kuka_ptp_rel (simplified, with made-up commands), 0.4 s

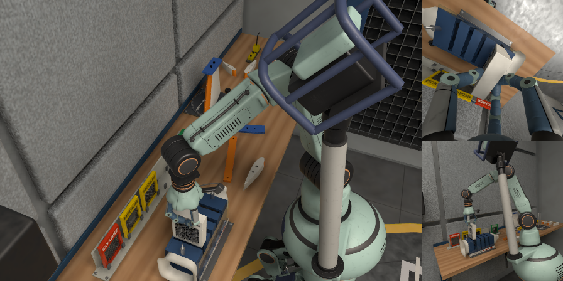R joints -49 7 106 -9 63 -37, 280 303 239, -1 -3 -100, 1 100 -4, 20, tips 0 -26 147, 7 12 141, -7 12 141. Torso joints 227. Base. Camera -30 873 1148, 28 -67 -69, -92 -39 0

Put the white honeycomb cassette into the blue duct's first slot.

PTP_REL {A1 0.22, A2 0.45, A3 0.83, A4 -0.09, A5 -1.29, A6 0.01}
GRIP(5.6)
